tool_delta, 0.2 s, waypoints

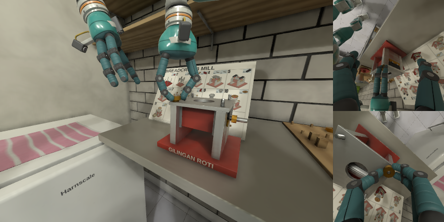R 25 28 290, -1 100 0, -99 -1 -11, 18, tips 0 -19 145, 12 15 147, -12 17 147. L -98 -12 304, 42 91 0, -1 0 100, 126, tips 0 75 146, 12 -74 146, -12 -74 147. Base. Head -20 14. Camera 185, 0 24 97, 100 0 0

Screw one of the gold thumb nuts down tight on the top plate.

R500500498500500485501t500498500i500502500m500502500 L500500500499500499500t500500500i500500500m500500500 B500500500 E500498
